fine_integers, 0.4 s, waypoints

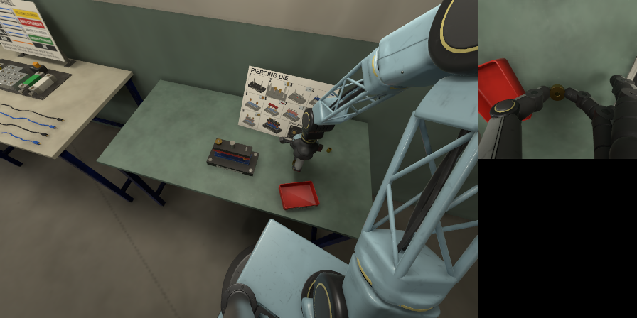R 503 248 67, 0 0 -100, 96 28 0, 23, tips 0 -24 175, 30 98 175, 0 22 178, -30 106 172. Camera -3 239 822, 43 27 -86, 53 -85 0
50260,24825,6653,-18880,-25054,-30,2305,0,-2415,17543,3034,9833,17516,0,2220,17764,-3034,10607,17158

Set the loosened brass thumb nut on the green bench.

50976,23054,2692,-19043,-24966,26,849,0,-1665,17343,3034,9733,17516,0,1025,17387,-3034,10813,17033
